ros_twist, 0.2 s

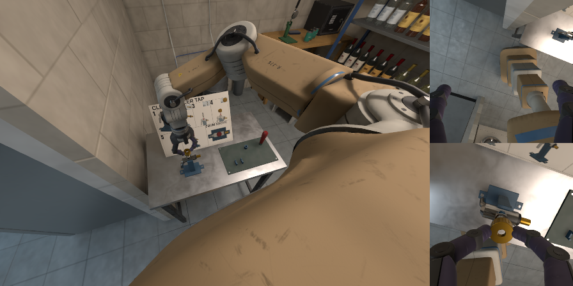R 413 -174 194, 0 0 -100, -14 -99 0, 22, tips 0 -20 145, 0 19 146. L 373 223 614, 0 0 -100, 0 -100 0, 126, tips 0 75 146, 0 -74 147. Base. Head -40 54. Camera 72 -47 736, 44 -38 -81, -65 -76 0

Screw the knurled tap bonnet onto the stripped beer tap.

right_twist: {linear: {x: 0.000, y: -0.001, z: -0.002}, angular: {x: 0.01, y: 0.00, z: 0.04}}
right_gripper: {position: 0.008}
right_thumb: {thumb_x: 0.000, thumb_y: 0.000, thumb_z: 0.000}
right_index: {index_x: 0.000, index_y: 0.000, index_z: 0.000}
left_twist: {linear: {x: 0.000, y: 0.000, z: 0.000}, angular: {x: 0.00, y: 0.00, z: 0.00}}
left_gripper: {position: 0.126}
left_thumb: {thumb_x: 0.000, thumb_y: 0.000, thumb_z: 0.000}
left_index: {index_x: 0.000, index_y: 0.000, index_z: 0.000}
cmd_vel: {linear: {x: 0.000, y: 0.000}, angular: {z: 0.00}}
head: {pan: 0.00, tilt: 0.00}
